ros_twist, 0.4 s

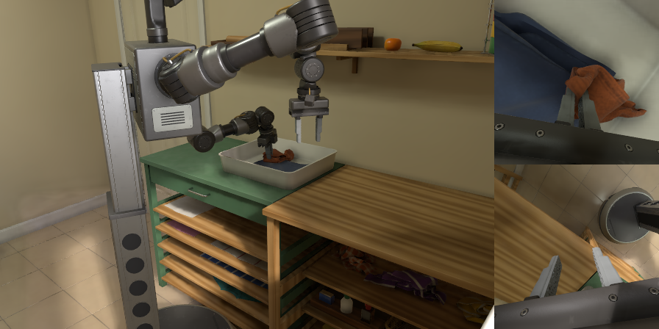R 432 -290 332, 0 0 -100, -98 22 0, 48. L 573 375 52, 17 14 -98, 75 63 22, 7. Base. Camera -150 -1420 704, 30 89 -34, 94 -33 -4

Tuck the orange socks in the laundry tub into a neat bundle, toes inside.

right_twist: {linear: {x: 0.000, y: 0.000, z: 0.000}, angular: {x: 0.00, y: 0.00, z: 0.00}}
right_gripper: {position: 0.048}
left_twist: {linear: {x: 0.005, y: 0.000, z: 0.032}, angular: {x: 0.04, y: -0.06, z: -0.03}}
left_gripper: {position: 0.008}
cmd_vel: {linear: {x: 0.000, y: 0.000}, angular: {z: 0.000}}
